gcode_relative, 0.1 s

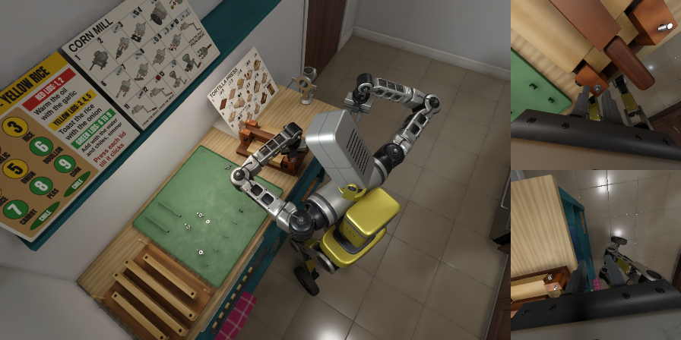R 310 -330 217, 0 1 -100, -91 -42 0, 34. L 365 -9 120, -1 0 -100, -56 -83 0, 24. Base. Camera -167 470 1279, 44 -23 -87, -59 -80 -9

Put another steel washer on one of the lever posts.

T2 G91 G1 X2.0 Y21.2 Z-1.1 A0.0 B0.0 C2.2 S23.6
